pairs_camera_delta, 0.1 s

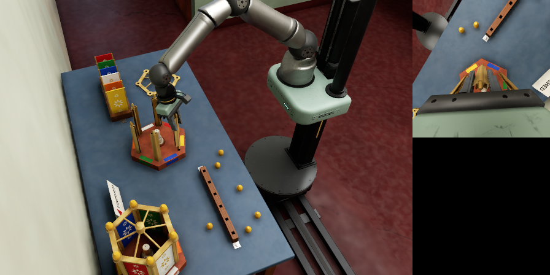R -110 -50 1373, 19 70 69, -44 69 -57, 28. Camera 1202, 0 -64 -76

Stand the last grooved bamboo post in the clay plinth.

position x=-1 y=+1 z=+1 rotation rx=+0.0 ry=+0.0 rz=+0.1 grip=-28
